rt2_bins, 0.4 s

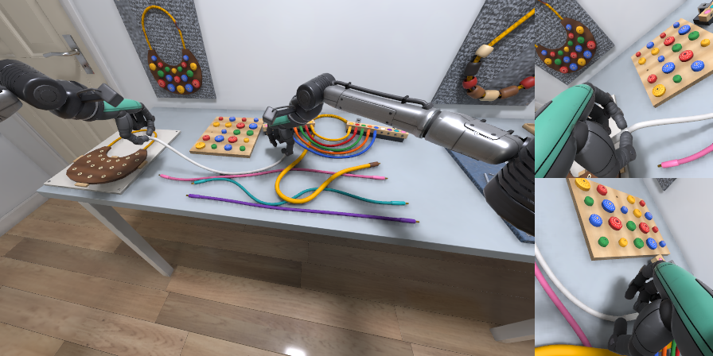R 684 76 40, 0 0 -100, 72 69 0, 16, tips 17 26 106, 17 69 108, 6 43 75, -10 40 66, -21 39 59. L 590 410 122, 15 0 -99, -99 -2 -15, 0, tips 18 -36 109, 19 -55 108, 7 -45 63, -10 -43 56, -22 -42 51. Base. Head 10 27. Camera 217 16 379, 70 16 -69, 17 -98 -5

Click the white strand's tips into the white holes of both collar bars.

0 128 128 128 128 128 128 214 128 128 128 128 128 128 128 128 128 128 128 128 128 128 128 126 164 106 128 128 128 255 128 128 128 128 128 128 128 128 128 128 128 128 128 128 128 128 128 128 128 128
